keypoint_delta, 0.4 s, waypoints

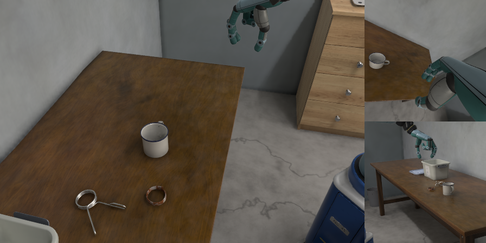R 176 409 814, 1 100 6, -75 -3 66, 54, tips 18 19 148, 28 90 149, 8 91 149, -12 48 78, -25 46 71. Camera 741, -1 66 75, 100 1 0

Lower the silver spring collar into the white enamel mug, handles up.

R416519416501500517497500491t500504500i500498500m500497500r500501500l500500501
